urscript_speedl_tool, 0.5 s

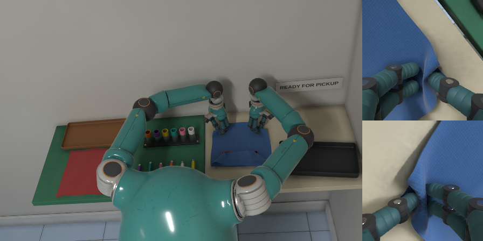R 141 1411 1332, 0 100 -1, -74 -1 -67, 8, tips 0 -13 145, 12 12 147, -12 12 147. L -29 1411 1345, 1 100 -1, -67 2 74, 10, tips 0 15 145, 12 -12 147, -12 -12 147. Base. Camera 1428, -10 70 71, 99 14 0

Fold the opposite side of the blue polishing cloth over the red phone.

speedl(in_tool([-0.001, 0.011, 0.000, 0.00, 0.00, 0.00]), a=5) # right
rq_move(255) # right
set_thumb([0.000, 0.014, 0.001]) # right
set_index([0.000, -0.014, 0.000]) # right
set_middle([0.000, -0.015, 0.000]) # right
speedl(in_tool([0.000, -0.011, 0.000, 0.00, 0.00, 0.00]), a=5) # left
rq_move(255) # left
set_thumb([0.000, -0.015, -0.001]) # left
set_index([0.000, 0.014, 0.000]) # left
set_middle([0.000, 0.016, 0.000]) # left
set_base([0.000, 0.000, 0.000])
